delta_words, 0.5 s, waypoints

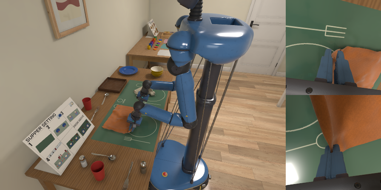R -30 892 1157, -27 96 7, -93 -28 24, 3. L -87 884 865, -26 96 6, -93 -27 24, 11. Base. Camera 1719, 0 56 83, 100 1 0

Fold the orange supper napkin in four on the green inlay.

R right 48 down 25 near 12 tipnear 1 tipright 5 close 3 L right 49 down 30 near 13 tipnear 1 tipright 5 close 5 B500500500
